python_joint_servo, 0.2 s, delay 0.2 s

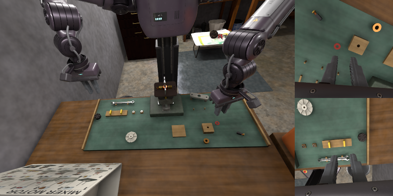R joints 133 55 -135 105 -76 20 -48, 466 -325 229, 0 0 -100, 2 -100 0, 22. L joints 107 35 -122 92 -67 13 -14, 519 195 125, 0 0 -100, 34 -94 0, 22. Torso joints 750. Base. Camera 879 -22 623, -66 -13 -74, -6 99 -13
right.servo_j([2.327, 0.964, -2.363, 1.840, -1.331, 0.349, -0.842])
right.gripper.move(0.022)
left.servo_j([1.860, 0.602, -2.134, 1.608, -1.162, 0.225, -0.243])
left.gripper.move(0.022)
torso.move(0.750)
base.move(0.000, 0.000, 0.000)

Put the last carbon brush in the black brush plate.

left.servo_j([1.717, 0.667, -2.120, 1.364, -1.138, 0.198, 0.048])
